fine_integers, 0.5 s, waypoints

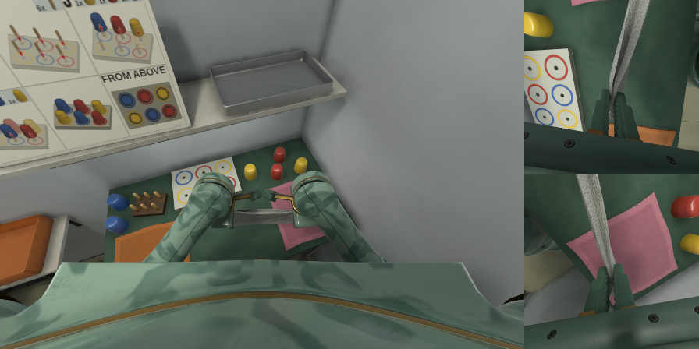R 299 -102 203, 21 0 -98, 98 3 21, 8. L 296 97 204, 21 -1 -98, -98 -2 -21, 8. Base. Head 0 58. Camera 90 0 747, 53 0 -85, 0 -100 0
29879,-10240,20298,20735,21441,2138,810,29631,9671,20410,-21358,20901,-2342,788,0,0,0,6,10123

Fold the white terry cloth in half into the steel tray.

29878,-10253,20300,20757,21439,2021,767,29647,9568,20393,-21342,20917,-2252,756,9,-15,-11,3,10123
